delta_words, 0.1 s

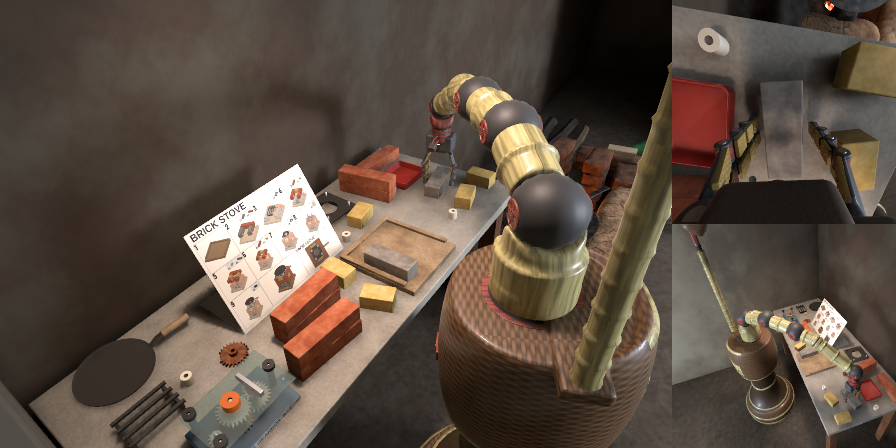R 296 913 1476, 0 100 0, 89 0 -46, 78. Base. Camera 949, -5 59 80, 100 9 0

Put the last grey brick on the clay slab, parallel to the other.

R right 0 close 38 B500500500
